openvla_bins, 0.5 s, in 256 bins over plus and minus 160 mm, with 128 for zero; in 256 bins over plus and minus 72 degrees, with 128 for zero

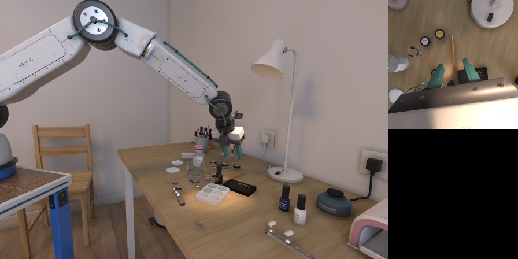R 154 101 781, 29 83 47, 81 5 -58, 46. Camera 1079, 2 -99 -17

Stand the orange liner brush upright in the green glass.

133 140 138 126 140 139 107
